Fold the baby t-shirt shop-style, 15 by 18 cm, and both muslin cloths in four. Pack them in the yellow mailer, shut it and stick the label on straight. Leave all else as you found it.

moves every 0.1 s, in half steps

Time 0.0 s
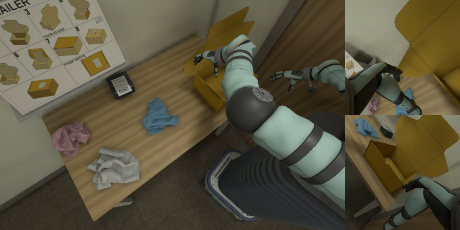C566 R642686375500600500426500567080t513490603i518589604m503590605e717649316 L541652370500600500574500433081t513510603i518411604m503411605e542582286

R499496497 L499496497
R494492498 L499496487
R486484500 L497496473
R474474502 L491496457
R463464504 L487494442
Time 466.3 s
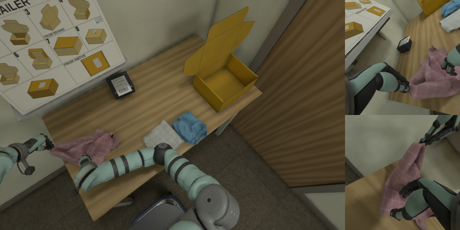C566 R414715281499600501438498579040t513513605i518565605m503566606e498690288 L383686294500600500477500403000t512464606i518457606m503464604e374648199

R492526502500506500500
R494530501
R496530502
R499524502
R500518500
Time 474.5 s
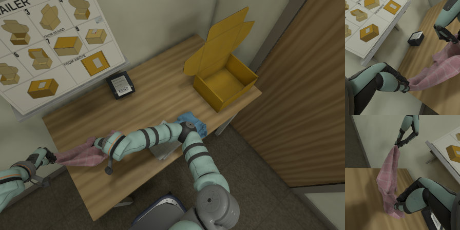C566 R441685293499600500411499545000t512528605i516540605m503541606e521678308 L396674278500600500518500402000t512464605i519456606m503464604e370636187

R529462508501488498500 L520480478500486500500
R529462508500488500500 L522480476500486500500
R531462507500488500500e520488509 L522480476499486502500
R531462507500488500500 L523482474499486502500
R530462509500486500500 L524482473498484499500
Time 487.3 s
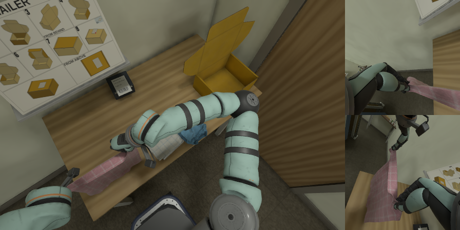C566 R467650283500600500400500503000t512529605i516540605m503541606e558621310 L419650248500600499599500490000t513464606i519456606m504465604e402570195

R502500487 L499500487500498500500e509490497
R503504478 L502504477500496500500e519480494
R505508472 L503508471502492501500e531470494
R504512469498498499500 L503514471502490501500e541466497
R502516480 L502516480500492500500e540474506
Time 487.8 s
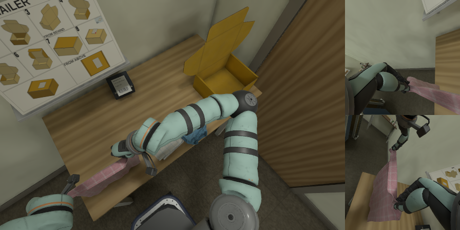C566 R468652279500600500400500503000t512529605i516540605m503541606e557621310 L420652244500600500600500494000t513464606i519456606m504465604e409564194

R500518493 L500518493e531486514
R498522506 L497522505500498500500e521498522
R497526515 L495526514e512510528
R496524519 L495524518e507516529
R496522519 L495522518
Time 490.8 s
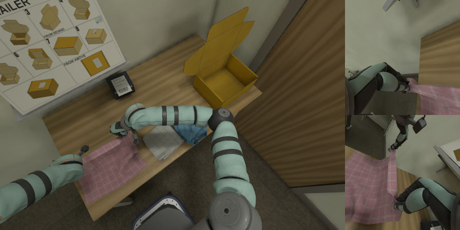C566 R452690310501600500400501506000t512529605i516540605m503541606e548647308 L404690275500600500599500484000t513464606i519456606m504465604e406594222

R486520517 L486518517500506500500
R487518518502502501500 L487520515502506501500
R489518516 L487520515503506499500
R487520515500502500500 L486518517501506498500
R487520515 L486520517500506500500
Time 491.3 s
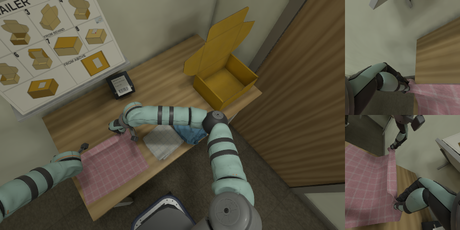C566 R448697315501600500400501507000t512529605i516540605m503541606e544651307 L400697280500600500598500478000t513464606i519457606m504465604e405601223

R487518515 L487520515502506501500
R487518518 L487520515502506501500
R487518518502502501500 L486520517500506500500
R489520516 L486518517500506500500
R487520515 L486518517502506501500
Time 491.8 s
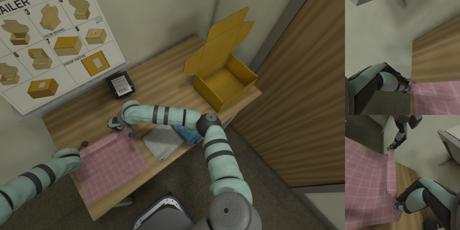C566 R444703321500600500400500508000t512529605i516540605m503541606e539654306 L396703285500600499596500472000t513464606i519457606m504465604e404609225

R486518517500502500500 L486518517503506499500
R486518517 L486518517502506501500
R487518518 L486518517500506500500
R487518518502502501500 L486518517500508500500
R486516517 L486518517502510501500
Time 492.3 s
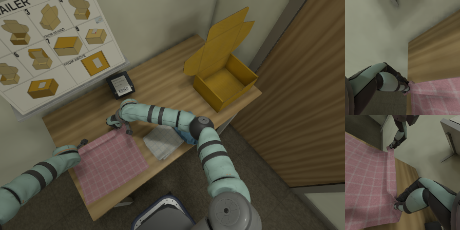C566 R440709326500600499400500509000t512529605i516540605m503541606e533657304 L392708290500600499595500467000t513464606i519457606m504465604e403617226

R487516518501504498500 L486518517503510499500
R487518518 L486518517500510500500
R486518517502504501500 L486518517500510500500
R486516517 L486516517502510501500
R486516517502502501500 L486516517502508501500
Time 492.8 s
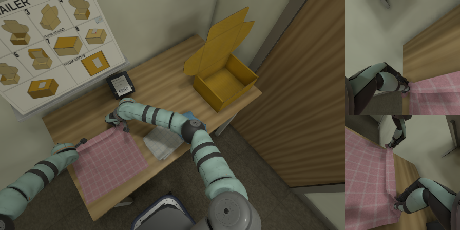C566 R436715331500600500401500512000t512529605i516540605m503541606e525659301 L387715296500600499590500457000t512464605i519457606m504465604e404625227

R487516518500504500500 L487516518503508499500
R490512515 L490512515503508499500
R494506508 L493508507500506500500
R498502503 L496502502
hold
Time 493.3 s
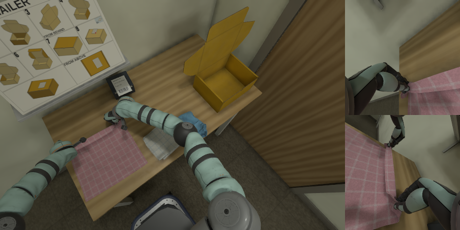C566 R433719335500600499401501514000t512529605i516540605m503541606e518660299 L385719300500600499588500452000t512464605i519457606m504465604e405631227

hold
hold
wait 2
R501494496
hold
hold
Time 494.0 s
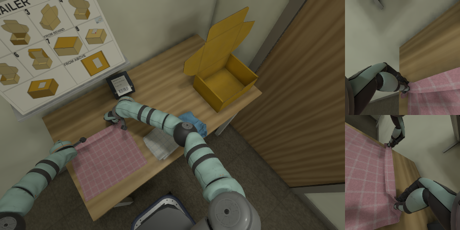C566 R433719335500600499401500514000t512529605i516540605m503541606e519659299 L385719300500600500588500452000t512464605i519457606m504465604e405631227

R501496498
hold
hold
R500496500502500501500t502516495i500493497m501496497 L498496499502500501500t502485494i498510496m500500499
R498496503t501506497i501503500m501504499 L496496502t501497498i499500499m499491501
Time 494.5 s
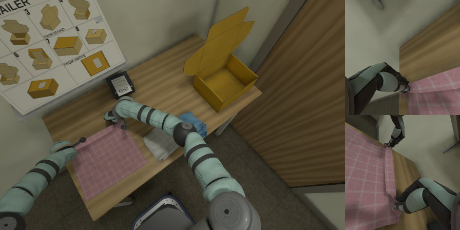C566 R433719336500600500401500514000t512529605i516540605m503541606e518659299 L384719300500600500588500452000t512464605i519457606m504465604e405631227

R495496507502502504500t501496499i502514501m501513499 L494498505502500504500t500511499i499489500m499482501
R496498509t501492499i502518501m500516500 L493498507504500505500t501515500i499486500m500482502
R495498511502500504500t500490500i501519500 L490498508t501518499i499486499m500488501
R493496510501500506500t500493500i500510499m500507500 L492498509502500504500t500510499i499492499m501491500
R495496507 L494498505
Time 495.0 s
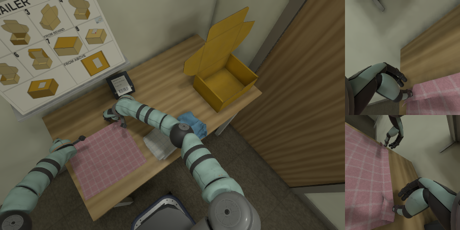C566 R431719339497600501401497515023t513522604i518557606m503557606e515659298 L382719303497600502588503453020t513478605i518443605m503447605e407635228

R498496503501500503500i500499500 L496498502503500502500m500496500
R500496500502500501500
L501496498t500500501i500501501
R502496497t500501500
hold
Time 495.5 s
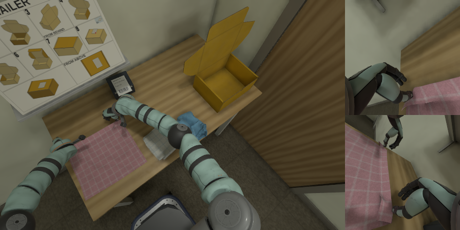C566 R430719340495600501401495515025t513520604i518558606m504558605e513659297 L381719304495600503588506453025t512480605i517442606m503442605e408636228

hold
L501496496
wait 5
R502494494
hold
hold
R502496497
hold
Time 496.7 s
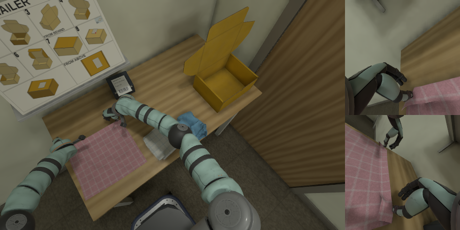C566 R430719340495600501401495515024t513521604i518558606m504558605e514659297 L381719304495600503588506453025t513480605i517442606m503442605e408636228

R502486497502502501500t500494500i500506500m500506500 L502486497500502500500t500504500i500495500m500495501
R502470497502504501500t500492500i500507500m500507500 L502470497t500507500i500492500m500492501
R504454498500506500500 L501454496499504502500m500493500
R502440497499510502500 L503442495497506501500e490456498
R506440492500516500500 L503442492498508499500e486450493
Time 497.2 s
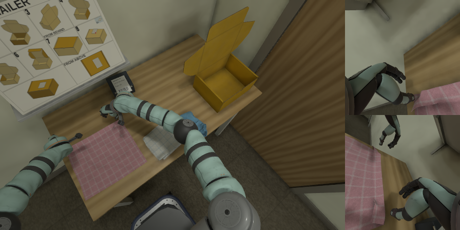C566 R430711340495600501402494520038t513514604i518565606m504565605e519656301 L381711304495600502586505450038t512486605i517435606m503435605e405627227

R512450486498524499500i500501500m500501500 L509452484498512499500
R516460477498528499500 L514460476498514499500
R522466469498528499500 L520464468499514497500
R526472462498528499500 L525470461499516497500
R529476459498528499500 L525474457498516499500
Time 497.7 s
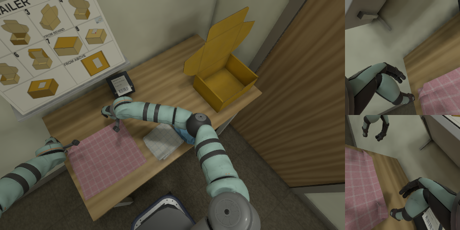C566 R436700333496600502411496546040t513513604i518565606m504566605e530653305 L387700297497600502578504437039t512486605i517435606m503435605e398613221

R529480462498528499500 L525480457498514499500
R528482463498528499500 L525484461498514499500
R525486464498528499500 L523488463498516499500e487478481
R525488464497528498500 L525490461497518498500e488476479
R526490462497528498500 L527488461498516496500
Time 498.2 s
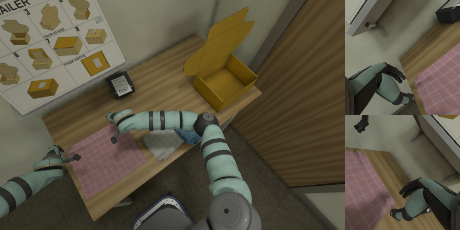C566 R444696324498600502427497568040t513513604i518565606m504566605e537653306 L394696286498600502567503426039t512486605i517434606m503435605e394605215

R527490461498528499500 L527490461499516497500
R525494464498526499500 L525494464498514499500
R519496472498520499500 L519494472498512499500
R513496482498512499500 L513496482498508499500
hold
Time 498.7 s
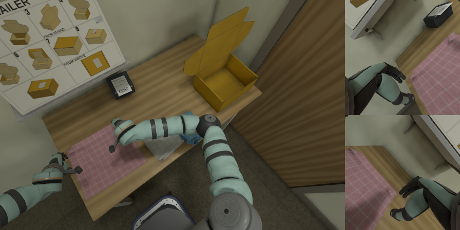C566 R449696317498600501440498580040t513513604i518565606m504566605e539655305 L399695280499600501559501420039t512486605i517434606m503435605e390602209

hold
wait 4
R501498498
hold
hold
hold
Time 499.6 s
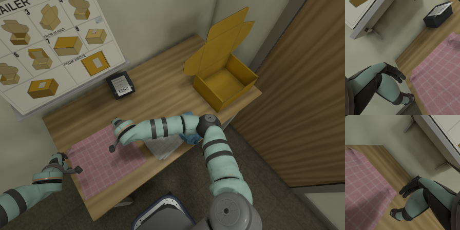C566 R449696317499600501440499580040t513513604i518565606m504566605e539655305 L399695280499600501559501420039t512486605i517434606m503435605e390602209

R499510497 L497512498
R498526496500502500500 L494528498500502500500
R498544496501504498500 L490544500500504500500
R498556496 L488558499502504501500e498548513
R499560497502504501500 L490562500502504501500
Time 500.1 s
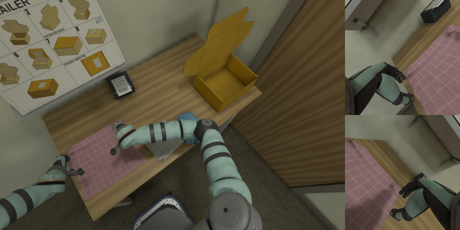C566 R449707316500600501442499581040t513513604i518565606m504566605e538659303 L396707280499600501557501418039t512486605i517434606m503435605e389610211

R501562496e495526487 L494562501500506500500
R502562497500502500500 L498562499
R501560498500502500500 L499560497
R501548498 L499550497
R502534497 L501534498
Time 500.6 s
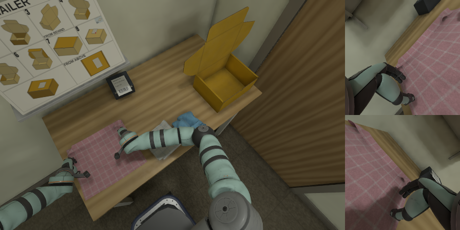C566 R449723316499600501444499583040t513513604i518565606m504566605e537667299 L396724280499600500556501417039t512486605i517434606m503435605e389624213

R501516498 L501516498
hold
hold
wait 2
R501500498 L499500497
R501502498
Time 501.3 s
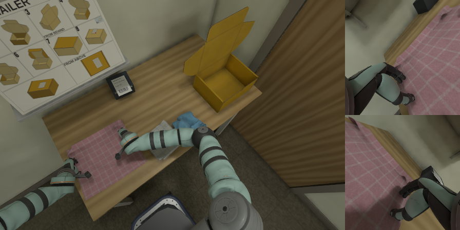C566 R449725316499600502444498583040t513513604i518565606m504566605e536668298 L396725280499600501556501417039t512486605i517434606m503435605e390627213

R499502497 L501498498
R501502498 L501498498
R501504498 L501500498
Rt500500501
hold
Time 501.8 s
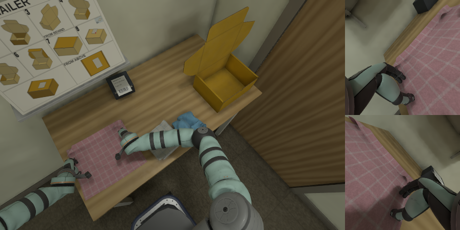C566 R449725316499600501444498583040t512513604i518565606m503566605e536668298 L396725280499600501555501417039t512486605i517434606m503435605e390627213

hold
Rt501505500i500494500m500495500 Lt500494500i500506500m500505500
R501502498 L501500498
Lt500494500i500507500
Rt500505500i500494500m500495500 Lt501494500i500508500m500505500
Ri500494500m500495500 Lt501495500i500507500m500505500
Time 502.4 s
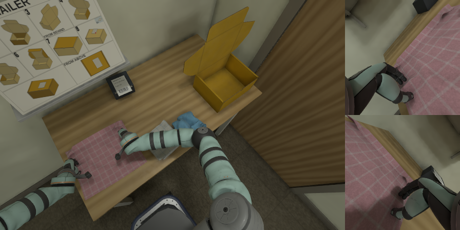C566 R449725316499600501444499583032t512515605i518560606m504561605e536668298 L396725280499600501555501417030t512482605i517441606m503439605e390627213

Rt500505500i500494500 Lt500495500i500508499m500505500
Rt501505500i500494500m500495500 L500502500t500494500i500508499m500505500
Rt501506500i500494500m500495500 Li500507499m500505500
R502502501t501506500i500494500 Lt500494500i500505500m500505500
Rt500507499i500493499m500495500 L498500499t501493499i500505500m500505500
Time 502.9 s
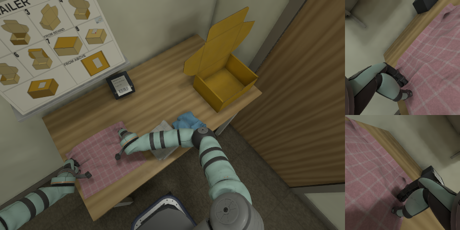C566 R449725316499600501444499583021t512519605i518551606m504554605e536668298 L396725280499600501555501417015t512477605i517452605m503447605e390627213

Rt500507499i500493499m500495500 Lt501493499i500505500m500505500
Ri500494500m500495500 L500502500t500493500i500505500m500505500
Rt500505500i500495500m500495500 Lt500495500i500505499m500505500
Rt500504500i500495499m500495500 Lt500495500i500506499m500505500
Rt500504500i500494498m500495500 Lt501493499m500506500
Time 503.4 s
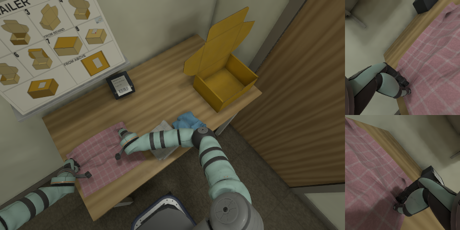C566 R449725316499600501444498583006t512526604i518543606m504547605e536668298 L396725280499600501555501417003t512471605i518457606m503454605e390627213

R501502498t500505500m500495500 Lt501497499m500506499
R501504498t500505500m500495500 Li500501500m500506500
Rt500506500m500495500 Lt501492498i500504499m501502499
Rt501505499i499499500m500499499 Lt501486496i499507497m501503498
Rt501511497i499495498m500497498 Lt502481494i499510496m501504497
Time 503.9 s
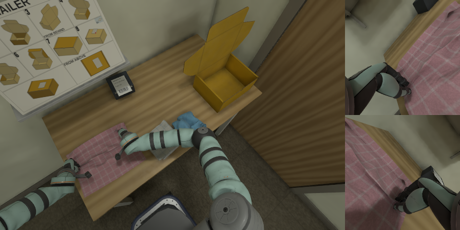C566 R449725316499600502444498583000t512528605i518541605m503541606e536668298 L396725280499600501555501417001t512471605i518458606m503458606e390627213

Rt502516495i498491496m500495497 Lt502481494
R502504501t502517494i499490495 Lt502482494
hold
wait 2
R503502499 Lt501482494i497511496m500506497
hold
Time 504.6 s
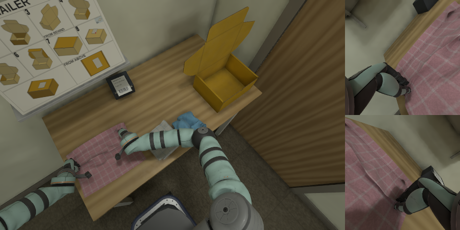C566 R449725316499600501444498583000t511528605i516540604m503540605e536668298 L396725280499600501555501417000t513469605i519457606m503457606e390627213

hold
R501504498 L499502497
Li500511495
hold
hold
Lm501506497
R503502499
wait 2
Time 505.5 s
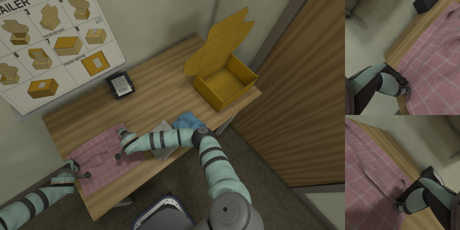C566 R449725316499600502444498583000t511528605i516540604m503540605e536668298 L396725280499600501555501417000t512468605i518457606m503458606e390627213

R501504498
hold
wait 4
R503492499 L501490498
R503480499 L503478499
R501462498 L502462501
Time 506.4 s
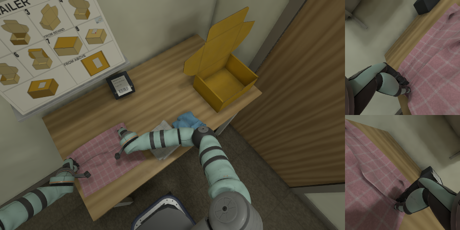C566 R449723316499600501444498583000t511528605i516540604m503540605e537668299 L396723280499600501555501417000t513468605i518457606m503458606e389626213

R502448497 L503448499503498499500
R502444497500498500500 L502444497
R499444497 L502444497500498500500e503456499
R500446500498500499500 L499446497e506450499
R499446502498500499500 L501446498498498499500e503456495
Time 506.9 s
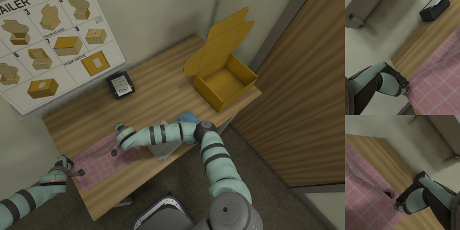C566 R449708316499600501443499582000t511528605i516540604m503540605e538662302 L396708280499600502557502418000t513468605i518457606m503458606e388614211

R499446502498498499500 L502446497e501460491
R499446502 L501446496e505458493
R499444502500498500500 L501446496498498499500e504458491
R500446500 L502446497e504460491
R500444500 L502444497
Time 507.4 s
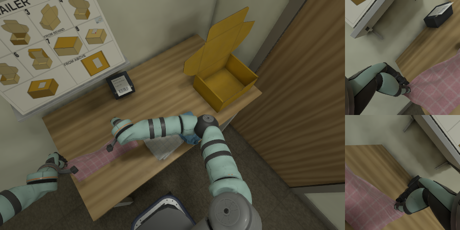C566 R448695317500600500442500581000t511528605i516540604m503540605e537655305 L396695280500600501558501419000t513468605i518457606m503458606e389602208

R500446500498498499500 L502446497
R500448500 L502448497500498500500
R499448502500498500500 L502448497
R500456500 L502456497
R501468498 L502468497
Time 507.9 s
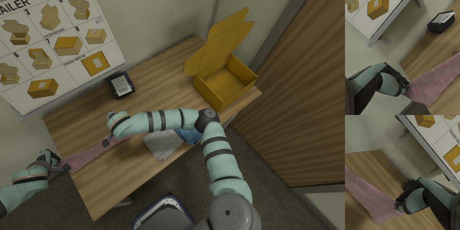C566 R448682318500600500440500580000t511528605i516540604m503540605e536648307 L397682279500600501559501419000t513468605i518457606m503458606e390592204

R501482498
L499494497
hold
L501498498500498500500
hold
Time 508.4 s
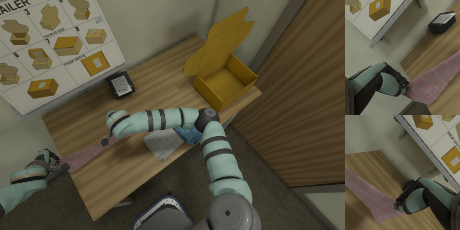C566 R448680318500600500440500580000t511528605i516540604m503540605e536647308 L396680279500600501559500419000t513468605i518457606m503458606e391591203

hold
hold
hold
hold
hold
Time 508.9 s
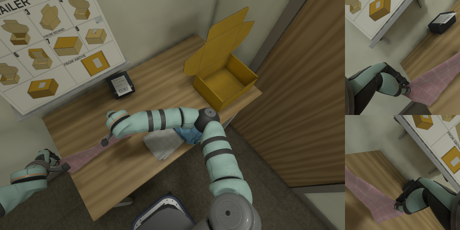C566 R448680318500600500440500580000t511528605i516540604m503540605e536647308 L397680279500600501559500420000t513468605i518457606m503458606e391591203

hold
hold
R501496503503500502500 L496496499502500504500
R503498507508500506500 L492500502505500506500
R508510496510500507500 L500512493508500506500
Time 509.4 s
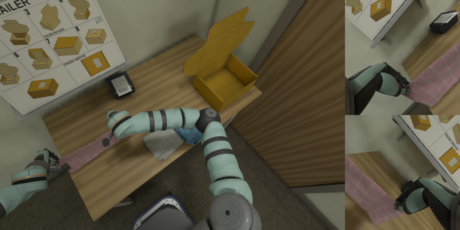C566 R448680319498600503441497580000t511528605i516540604m503540605e537647308 L395680280498600502559503420000t513468605i518457606m503458606e390592203

R513522482510500507500 L510522482510500507500
R516526477510500507500 L514526476510500507500
R516526477508500506500 L516526477508500506500e494522505
R516526477507500505500 L516526477508500506500
R516524477507500505500 L516524477508500506500
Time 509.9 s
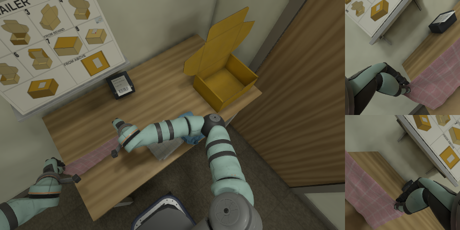C566 R452688314491599511441486580000t511528605i516540604m503540605e543654306 L399688274491599511559514420000t513468605i518457606m503458606e388598203

R516522477507500505500 L516524477507500505500
R516524477505500503500 L517524475
R516526477503500502500e513514495 L517524475503500502500e488534499
R516524477503500502500 L514524476505500503500e483544493
R514524476503500502500 L514524476505500503500
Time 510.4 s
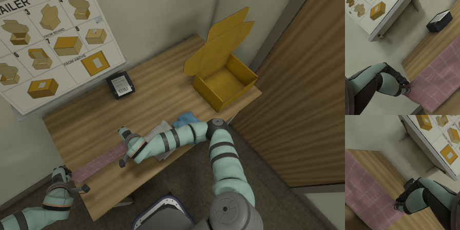C566 R456695309489598515442481579000t511528605i516540604m503540605e547659303 L403695269488598515558519421000t513468605i518456606m503458606e384607202

R514522476505500503500 L516524477503500502500
R517524475 L517524475503500502500e489542495
R517524475503500502500 L516522477505500503500e485550490
R516524477505500503500 L516524477e490546493
R516524477505500503500 L514526476503500502500e491548492
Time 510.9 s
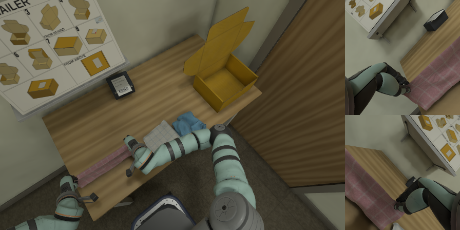C566 R461703302485597519442476578000t511528605i516540604m503540605e551665300 L408703263486597519558524422000t513468605i518456606m503458606e382618201

R516522477503500502500 L516522477505500503500e491548489
R517524475503500502500 L517524475505500503500e492552487
R517522475505500503500 L517524475506500502500e495550487
R516522477 L517524475e495552482
R516524477503500502500 L516524477503500502500e496558478
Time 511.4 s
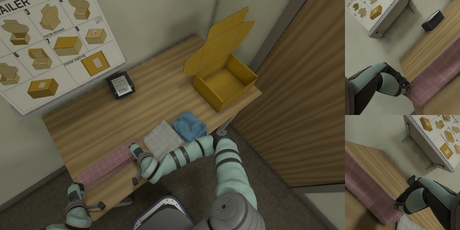C566 R465710296483596523443472577000t511528605i516540604m503540605e556670296 L412710257483596523557528423000t513468605i518456606m503458606e380632197

R516524477503500502500 L514524476505500503500e497560476
R516522477503500502500 L515522474505500503500e499558473
R517522475505500503500 L517522475503500502500e501558471
R517522475 L517522475503500502500e503556471
R517522475503500502500 L517524475503500502500e506552470
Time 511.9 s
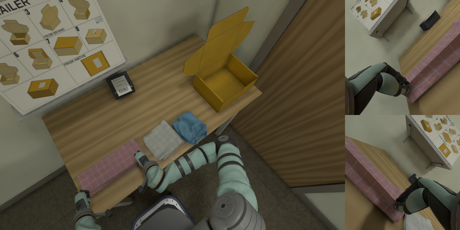C566 R469717291481595526444468576000t511528605i516540604m503540605e559675292 L416716251481595525556532424000t513468605i518456606m503458606e380648189

R517520475 L516522477503500502500e508542479
R517520475 L516520477
R514518480502500501500 L514516480502502501500
R509510487m501496498 L510510485e506522485
R506504492 L506504492502500501500e504516488
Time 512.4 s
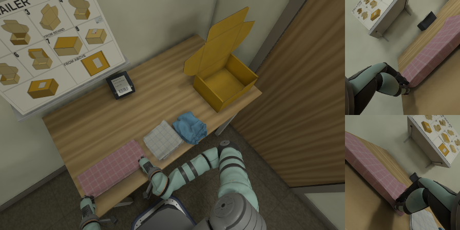C566 R473722285479594527444466575000t511528605i516540604m503540605e562678288 L420722246480594527556534424000t513468605i518456606m503458606e382657185

hold
L501498498
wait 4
R500498500
hold
hold
R501498498
hold
hold
R502498497t502511497i501498499m500502500 L501498496t501491496i499505498m500500499
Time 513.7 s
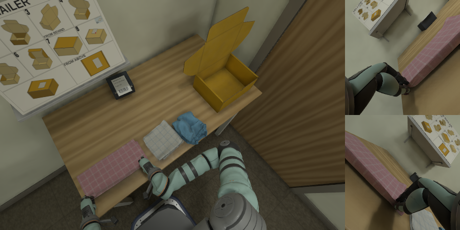C566 R473722285479594527444466575000t511528605i516540604m503540605e562678288 L420722246479594528555534424000t513468605i518456606m503458606e382658184

R503496495t502498499i502511502m500513501 L502496494t500504499i500492500m500489500
R505496493t501490500i502520502m500517501 L503496495t500514499i500484500m500482500
R505494493t501488499i501523500m501515499 L506494495t500516499i500480500m501485499
R505494493m500512500 L507494493t500513500i500486499m501488500
R506494492t500495500i500508499 L506494492i500494499m500495500
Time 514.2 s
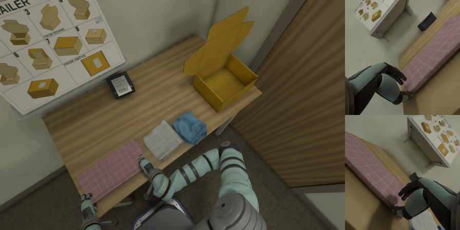C566 R474722284479594527444466575029t513518604i518561605m504559605e563678287 L421721244479594527555534424030t512482604i518438605m504440605e382659183

R506494492i500502500 L505494493
R504494491 L505496493
L505496493
R503496495 L503496495
L502496497
